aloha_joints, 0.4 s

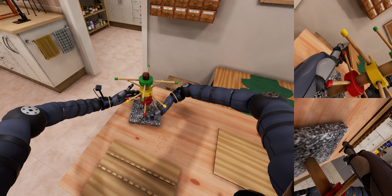R joints 68 41 -97 70 -23 63 -38, 556 -92 108, 39 91 -12, -82 29 -49, 0, tips 56 104 75, 21 106 124, 3 106 127, -13 104 124, -32 103 103. L joints 74 14 -127 47 -135 -51 -41, 614 -39 124, -39 -92 -5, -91 38 16, 0, tips 56 -104 75, 21 -106 124, 4 -106 126, -12 -107 122, -32 -102 104. Torso joints 670. Base. Head -10 47. Camera 128 -14 641, 67 -11 -73, -17 -99 0
[1.294, 0.250, -2.221, 0.827, -2.351, -0.896, -0.716, 0.00, 0.056, -0.104, 0.075, 0.021, -0.106, 0.124, 0.004, -0.106, 0.126, -0.012, -0.107, 0.122, -0.032, -0.102, 0.104, 1.190, 0.716, -1.690, 1.223, -0.400, 1.092, -0.659, 0.00, 0.056, 0.104, 0.075, 0.021, 0.106, 0.124, 0.003, 0.106, 0.127, -0.013, 0.104, 0.124, -0.032, 0.103, 0.103, 0.670, 0.000, 0.000, 0.000, -0.169, 0.819]

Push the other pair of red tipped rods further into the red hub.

[1.294, 0.251, -2.221, 0.827, -2.351, -0.896, -0.716, 0.00, 0.056, -0.104, 0.075, 0.021, -0.106, 0.124, 0.004, -0.106, 0.126, -0.012, -0.107, 0.122, -0.032, -0.104, 0.103, 1.191, 0.716, -1.689, 1.220, -0.400, 1.098, -0.661, 0.00, 0.056, 0.104, 0.075, 0.021, 0.106, 0.124, 0.006, 0.109, 0.122, -0.011, 0.113, 0.118, -0.029, 0.104, 0.103, 0.670, 0.000, 0.000, 0.000, -0.169, 0.819]
